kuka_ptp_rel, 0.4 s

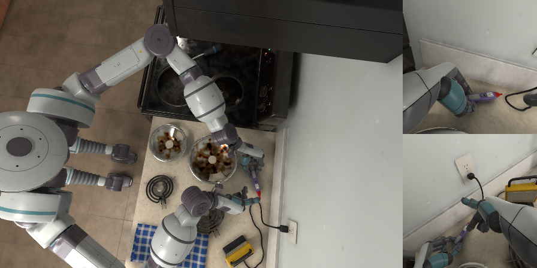R joints 114 36 -67 106 -136 82 -52, 873 -24 123, 41 62 -67, 71 -68 -20, 0, tips 81 107 104, 24 68 156, 9 54 93. L joints -37 142 58 95 53 -28 124, 930 64 21, 23 -67 -71, -94 -35 3, 10, tips 21 -35 153, 24 -75 155, 9 -55 79. Torso joints 314. Camera 702 -27 1139, -3 20 -98, 99 14 0

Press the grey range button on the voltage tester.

R: PTP_REL {A1 -0.45, A2 -1.67, A3 -0.71, A4 -2.18, A5 -1.17, A6 -1.01, A7 -0.07}
R: SET_thumb({thumb_x -1.8, thumb_y -3.3, thumb_z -3.6})
R: SET_index({index_x 0.3, index_y 1.0, index_z 0.5})
L: PTP_REL {A1 -0.03, A2 0.00, A3 -0.04, A4 -0.09, A5 0.07, A6 0.09, A7 -0.06}
L: GRIP(0.0)
